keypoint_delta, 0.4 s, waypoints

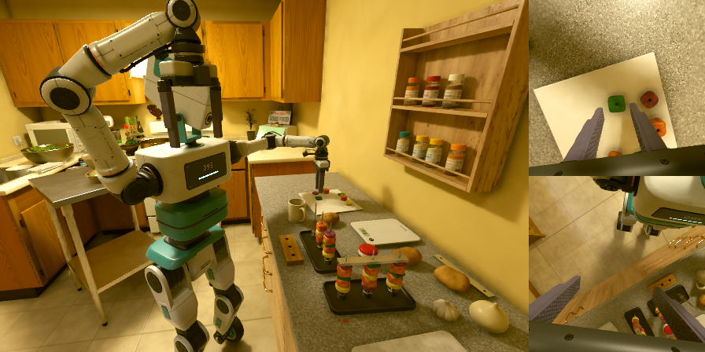R -165 103 587, 0 100 0, 54 0 84, 128. L 287 505 1200, -1 100 0, -5 0 100, 46. Base. Camera 1487, -1 33 94, 100 2 0

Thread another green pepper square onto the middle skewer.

R500500500 L500536498502499503501500503 B500500500
